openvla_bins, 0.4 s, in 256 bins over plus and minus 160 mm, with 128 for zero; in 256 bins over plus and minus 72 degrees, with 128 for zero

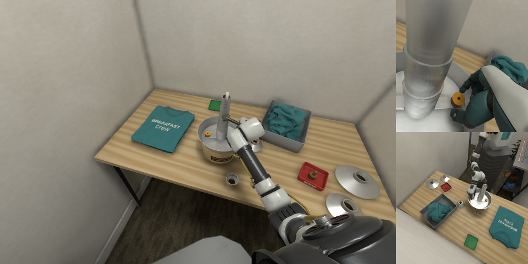R 188 5 837, -18 50 84, 41 -74 53, 22, tips 15 21 124, 15 71 126, 7 44 66, -10 41 58, -22 41 52. Base. Head -23 46. Camera 751, 0 -70 -72

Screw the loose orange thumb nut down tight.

127 128 129 128 88 75 55 128 129 128 128 127 128 128 128 130 128 127 131 127 127 130 128 128 128 128 128
